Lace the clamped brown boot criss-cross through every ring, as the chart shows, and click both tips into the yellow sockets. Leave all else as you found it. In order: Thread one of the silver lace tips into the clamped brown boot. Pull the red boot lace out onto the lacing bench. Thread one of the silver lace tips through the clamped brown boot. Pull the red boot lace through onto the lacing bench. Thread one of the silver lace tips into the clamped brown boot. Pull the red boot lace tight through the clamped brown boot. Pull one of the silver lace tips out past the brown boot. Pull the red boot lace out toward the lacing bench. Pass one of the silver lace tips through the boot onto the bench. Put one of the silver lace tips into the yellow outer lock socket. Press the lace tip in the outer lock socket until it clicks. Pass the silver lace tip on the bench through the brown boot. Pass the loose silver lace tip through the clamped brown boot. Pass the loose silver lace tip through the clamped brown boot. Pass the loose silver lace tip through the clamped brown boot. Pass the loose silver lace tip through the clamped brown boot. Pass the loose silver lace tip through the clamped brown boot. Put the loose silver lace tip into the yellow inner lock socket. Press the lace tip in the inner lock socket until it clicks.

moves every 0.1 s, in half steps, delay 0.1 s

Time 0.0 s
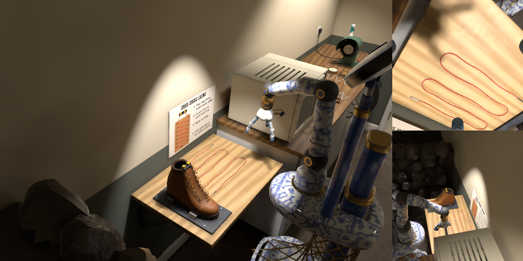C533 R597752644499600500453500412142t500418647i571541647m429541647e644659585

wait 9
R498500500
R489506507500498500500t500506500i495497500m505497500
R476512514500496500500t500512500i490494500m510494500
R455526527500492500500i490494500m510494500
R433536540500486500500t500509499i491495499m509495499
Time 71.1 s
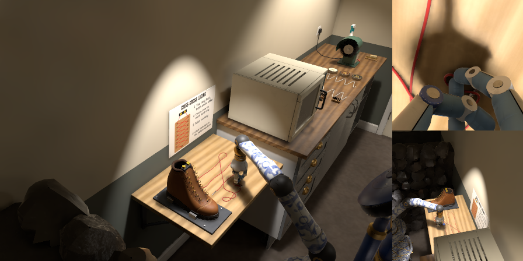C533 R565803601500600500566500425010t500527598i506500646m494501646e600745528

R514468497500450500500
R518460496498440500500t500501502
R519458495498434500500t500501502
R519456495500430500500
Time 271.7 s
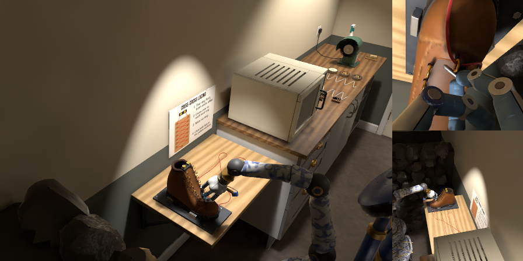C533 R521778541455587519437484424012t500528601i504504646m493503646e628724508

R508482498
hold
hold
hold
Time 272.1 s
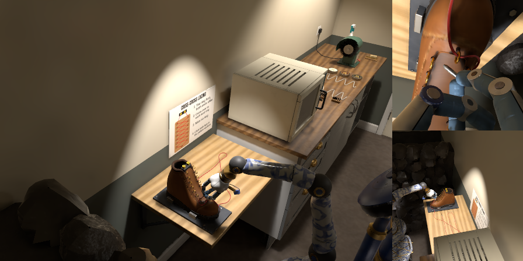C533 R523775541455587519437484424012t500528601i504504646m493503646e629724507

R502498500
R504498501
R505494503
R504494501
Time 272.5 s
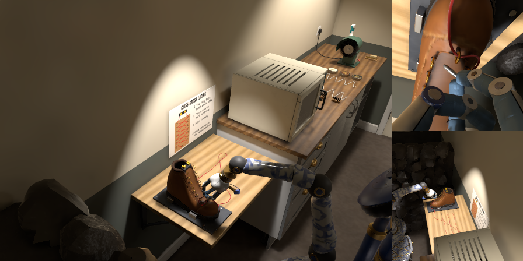C533 R523775541455587519437484424012t500528602i504504646m493503646e629723507

hold
R502498501
R504498509508496498500
R511496520516490498500
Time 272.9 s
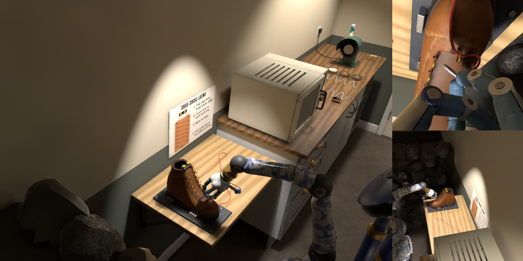C533 R524774541455587519437484424012t500528601i504504646m493503646e630723506

R519496537530482495500
R526496551542478494500
R526500560539478493500
R525504564530478495500
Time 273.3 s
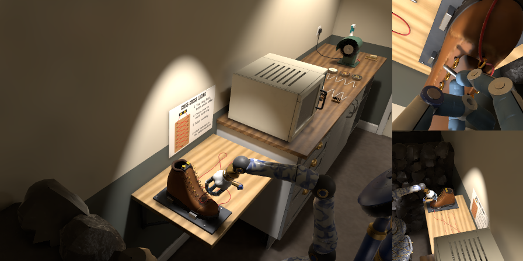C533 R527773549454583531445501416012t500528602i504504646m493503646e633722503

R518516576510482500500
R513524583491484506500
R510528586483486508500
R510524578483488508500
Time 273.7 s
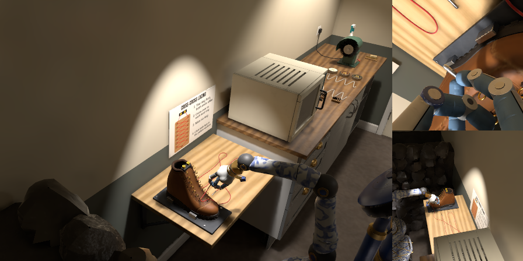C533 R531776564450581532457509410012t500528601i504504646m493503646e634723506

R508518553485494506500
R505510532486502503500
R500502510484518504500
R500500498478532503500
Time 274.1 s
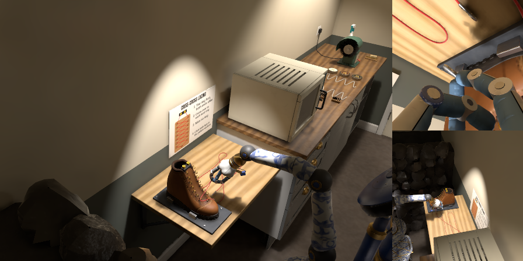C533 R532780575446581520461497408012t500528601i504504646m493503646e633725517

R500496490470550503500
R499496488461564501500
R498496484457576502500
R499496486455586502500
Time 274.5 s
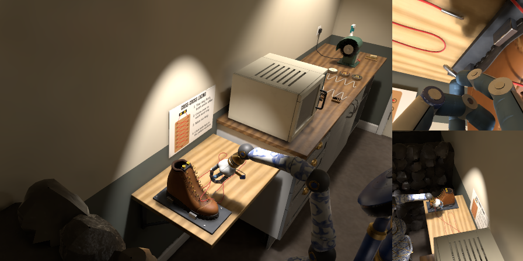C533 R532780574451585520434478428012t500528602i504504646m493503646e630726517

R498494484457590502500
R496496484460592503500
R498496484464590502500
R499494486466586504500
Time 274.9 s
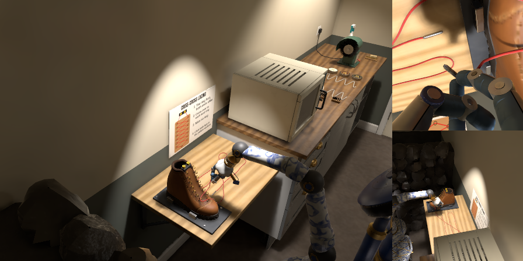C533 R532779571462590520407464489012t500528601i504504646m493503646e625727516

R500496490474574502500e479508507
R500498490480560501500
R501498494488542501500
R499500496492524502500
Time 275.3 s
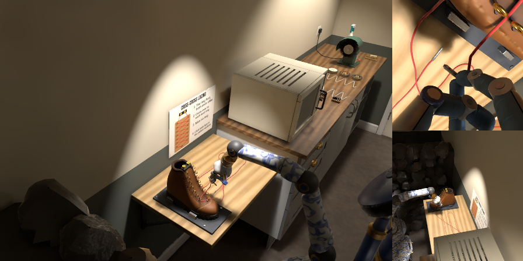C533 R532778568472594519417466545012t500528602i504504646m493503646e620729517

R500500498496512501500
R500500500
hold
hold
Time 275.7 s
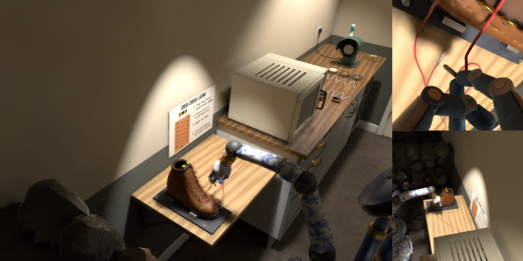C533 R532778568473595519424467556012t500528601i504504646m493503646e619729517

R500498500497506503500
R498498499494514508500
R497498497485528516500
R497496497476542522500
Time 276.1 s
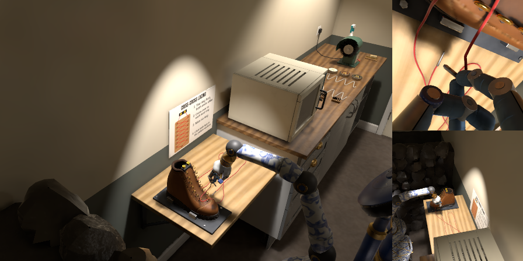C533 R532778568472594518427467560012t500528601i504504646m493503646e619729516

R495496497466556529500
R492496494456568533500
R492496492449576535500
R491496488447578535500
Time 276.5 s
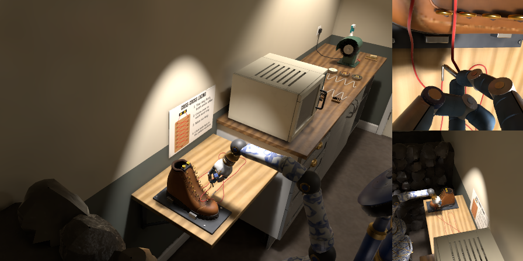C533 R530777566460591509462474589012t500528602i504504646m493503646e623728516

R492502481451576536500
R492508475459572536500
R494510475468560532500
R495510477478546528500
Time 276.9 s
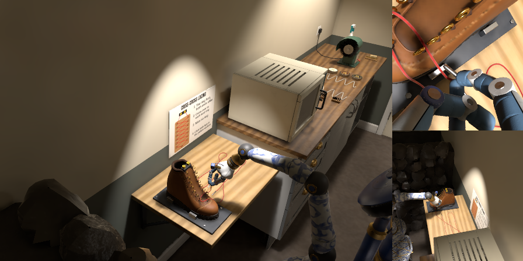C533 R528778563441581506517506598012t500528601i504504646m493503646e629724510

R496508482486530520500
R499506488491518512500
R499502496495508505500
R500500498
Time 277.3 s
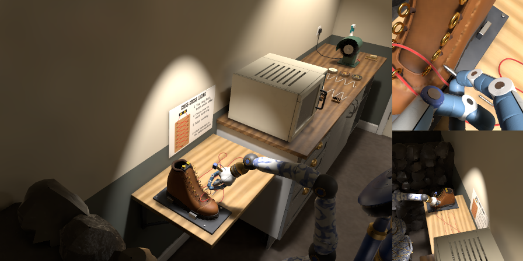C533 R527779559432572512539522589012t500528602i504504646m493503646e634722504

hold
R500500500500500500500
hold
R500498502496498501500
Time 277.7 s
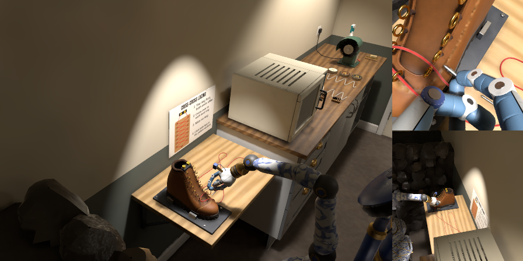C533 R527779559432572512540523589012t500528601i504504646m493503646e634722504

R499498502494494501500
R497496505489490505500
R495496505485486508500
R497496505485488508500
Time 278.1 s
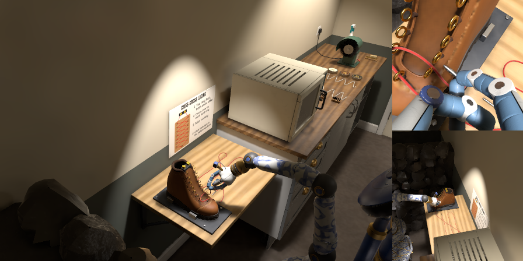C533 R526779559430571504535529589012t500528601i504504646m493503646e633722506

R499496502491492506500
R498498500495496503500
hold
R500500500
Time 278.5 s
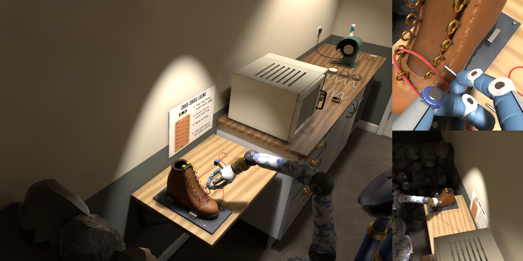C533 R526778560427569496529536589012t500528601i504504646m493503646e632723509

hold
hold
R500498500503504497500
R499498496509508494500
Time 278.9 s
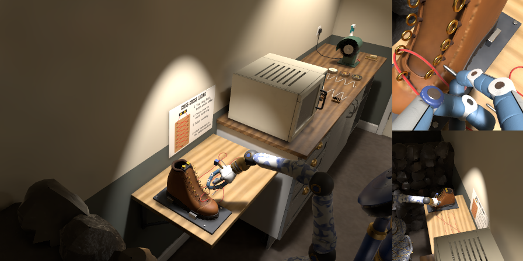C533 R526778560427569497530536589012t500528601i504504646m493503646e632723509

R500496492514512491500
R500494490516514488500
R498492490514512491500
R496496493511510493500
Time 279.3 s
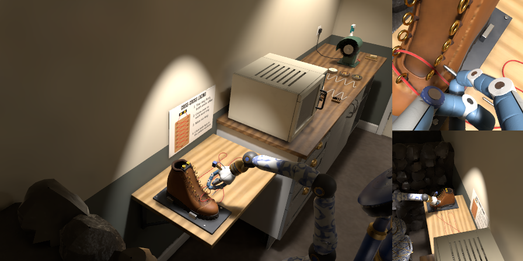C533 R526777558432573509539525589012t500528602i504504646m493503646e633722505

R494498493
R494498491
R494496491
R494496493
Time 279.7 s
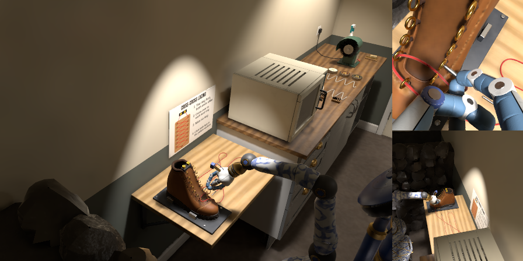C533 R525777557434574514542521588012t500528601i504504646m493503646e633722503

R494498493
R492498492
R494498491
R494498491
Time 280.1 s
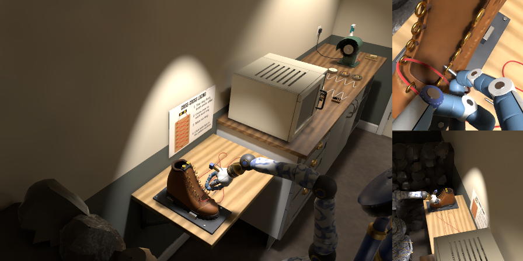C533 R523776555434574514542521588012t500528601i504504646m493503646e633722503

R494498491
R494498493
R497498497
hold
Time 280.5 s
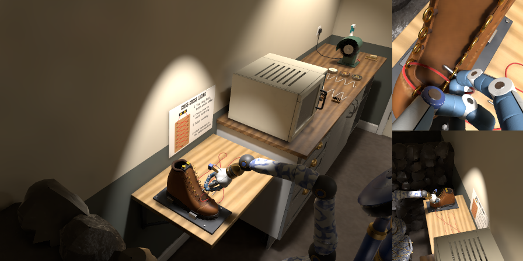C533 R522776554434574514542521588012t500528601i504504646m493503646e632722503

hold
hold
R498500499
hold
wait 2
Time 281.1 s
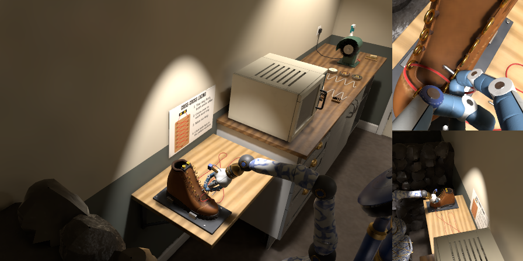C533 R522776554434574514542521588012t500528601i504504646m493503646e632722503

hold
R500500500497498503500
R500500500491496506500
R502502501484492512500
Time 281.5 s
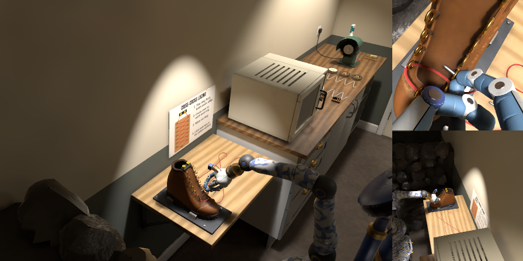C533 R522776553433573512541523588012t500528601i504504646m493503646e632722503

R503504503478490520500
R503506505475488524500
R501504506475488524500
R501502504481490517500
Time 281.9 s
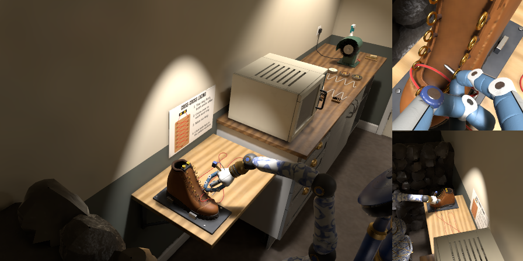C533 R522777554424564496531541586012t500528601i504504646m493503646e633722506

R500502502488494511500
hold
R500500502499498502500
hold
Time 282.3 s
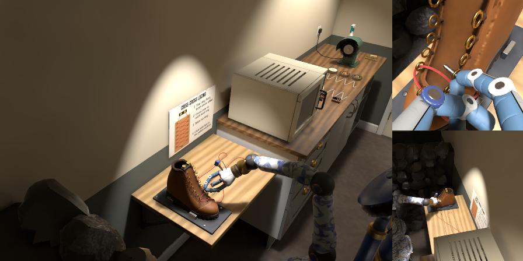C533 R522777554420558489524549583012t500528602i504504646m493503646e633723509

hold
R500500500t500500499i508504500m500501501
Ri508505500m501502502
Ri508505500
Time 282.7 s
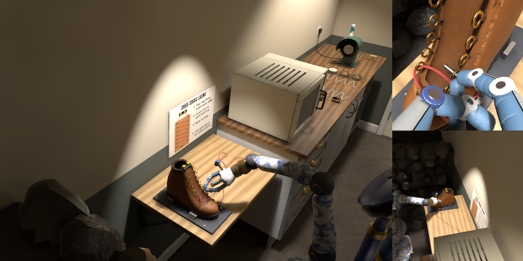C533 R522777554420558488524549584014t500528601i506505645m493503646e633723509

Rt500500501i507504500m500502502
Rt500500502i502501501m499502501
Ri499499501m499501500
Rm498501498
Rm497501498
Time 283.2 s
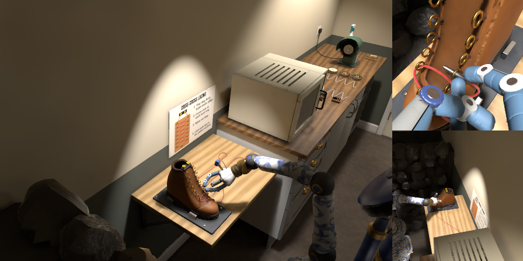C533 R522777554420558489524549584019t500528602i513509646m494504648e633723509

Rt500500498m496501498
Rm499500500
Ri501500500m501499501
hold
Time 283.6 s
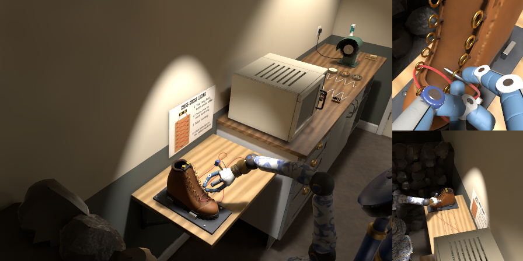C533 R522777554420558489524549584019t500528601i511508646m491505645e633723509

hold
R503500497t500500501
R507500494t500500502
R511494493500502498500
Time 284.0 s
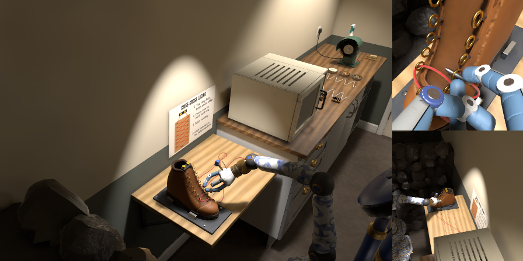C533 R522777554420558489524549584019t500528601i512508646m492504646e633723509

R513488495503502495500i501499500
R510490500509504488500
R508496508516508480500t500500498
R506500515523512474500
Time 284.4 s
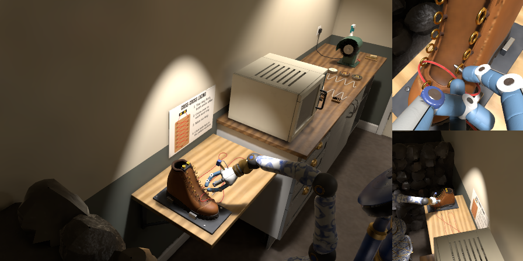C533 R525775553422562492527546585019t500528603i513508646m493504646e634722506

R508498519526512471500
R506496515521510475500
R505498511514508482500
R501500506t500500501
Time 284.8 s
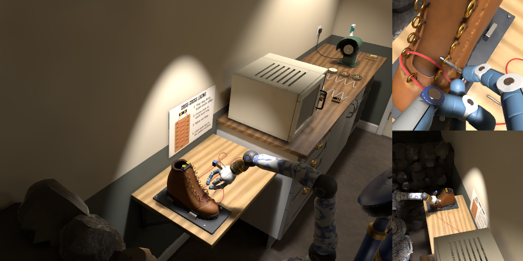C533 R527776557434575508540526588019t500528600i513507646m493504646e633722504

Rt500500502
hold
hold
Ri492496499m502499499
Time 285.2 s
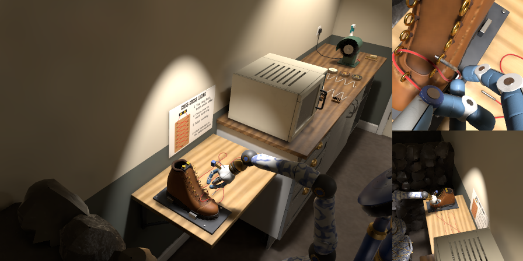C533 R527776558437577511543522588019t500529602i513507646m493504646e633722504

Rt500500499
Rt500499498
hold
Rt500500499
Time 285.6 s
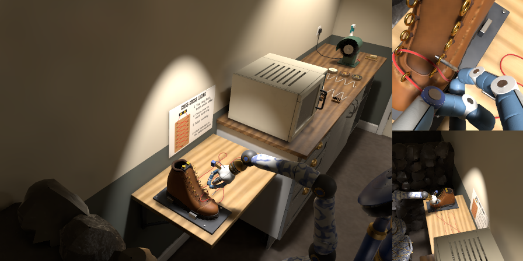C533 R527776558437577511543522588013t500528601i507504646m493503646e633722504

hold
Rt500500501
hold
Rt500500502
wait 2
R499506504t500500498
R497514507
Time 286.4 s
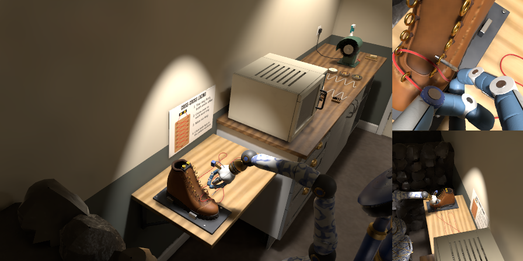C533 R527776558437577511543522588013t500528603i507504646m493503646e633722504

R492522510
R490524511
R488522509
R491516506t500500501
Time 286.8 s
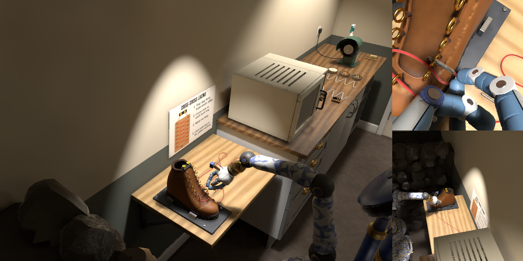C533 R525780560437577511543522588013t500528600i507504646m493503646e631723506

R495510503
Rt500500502
R497500497
R494498493
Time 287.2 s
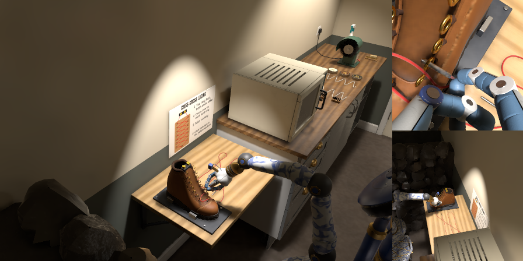C533 R524782561437577511543522588013t500528602i507504646m493503646e630723508

R494494491t500500498
R496492493
R501490494
R503488493
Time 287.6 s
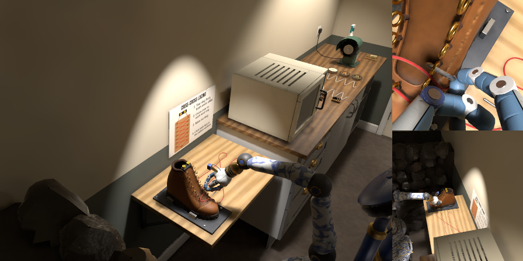C533 R523781559437577511543522588013t500528601i507504646m493503646e629723507

R503488493
R503490493t500500501
R498490492t500500502
R496492493
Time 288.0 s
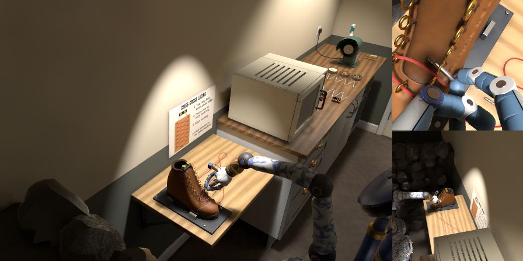C533 R524779558437577511543522588013t500528600i507504646m493503646e630723506

R492494492
R492494492
R492494492t500500498
R494494493
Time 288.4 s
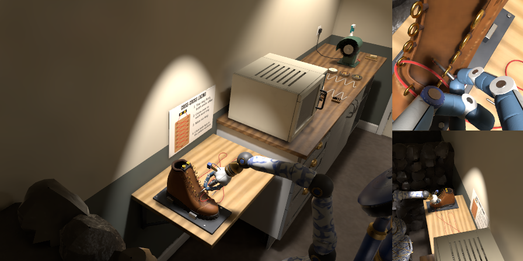C533 R522777556437577511543522588013t500528602i507504646m493503646e630723506

hold
hold
hold
Rt500500501
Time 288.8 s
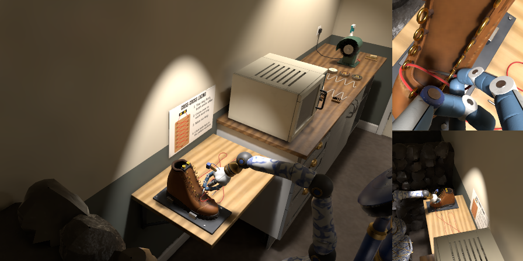C533 R522777555437577511543522588013t500528600i507504646m493503646e630723505

R502496500t500499500
R505490497502502500500t500500501
R507486494503504497500
R506488490507506494500
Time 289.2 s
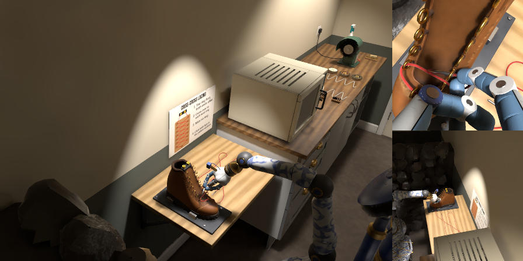C533 R522776555437577512543522588013t500528601i507504646m493503646e630723505

R502492489513512487500t500500497
R499496486522520479500t500499498
R494498483531528472500t500499498
R492496481540534470500
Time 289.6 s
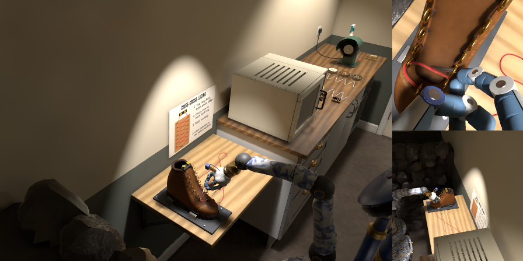C533 R523774553446580524552510585013t500528599i507504646m493503646e630722502

R490496482547536471500
R490496484544534475500
R492496485537528481500t500500501
R496498491526518488500
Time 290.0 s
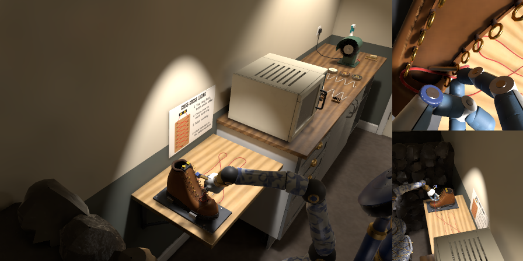C533 R522774550471577556568476569012t500527599i507504646m493503646e620725499

R498500492515510492500t500501502e478510501
hold
Rt500500498
hold
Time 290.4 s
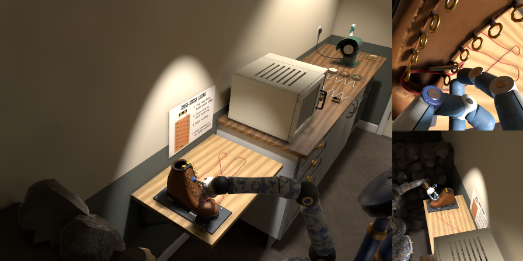C533 R522774549481571568572464559013t500528601i507504646m493503646e615727499

hold
Ri506503500m495504500
hold
Rt500500501i506504501m494504501
Rt500500502
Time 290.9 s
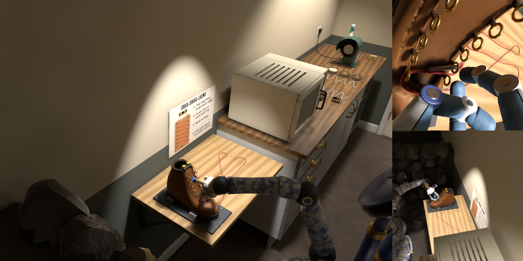C533 R522774549481571568572464559019t500527598i511506646m490506646e615727499

hold
Rt500501502
hold
Rt500500499
Rt500499498
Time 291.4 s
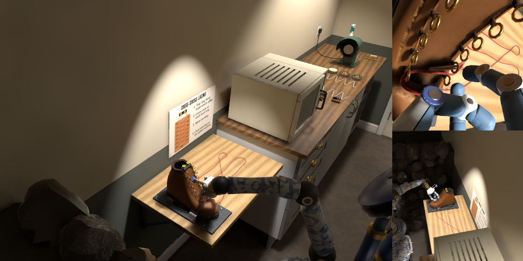C533 R522774549481571568572464559023t500528600i513508647m487507647e615727499

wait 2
Ri499499500m501499500
hold
Rt500501501
Rt500501502
hold
Rt500500503
Rt500500502
Rt500500499
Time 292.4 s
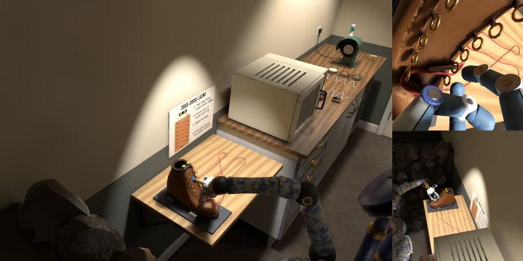C533 R522774549481571568572464559021t500528602i512507647m488507647e615727499

Rt500500497
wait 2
R495502497497498495500t500500502
R490506494491496490500
R486510491486496485500t500500503
R486512491486496483500
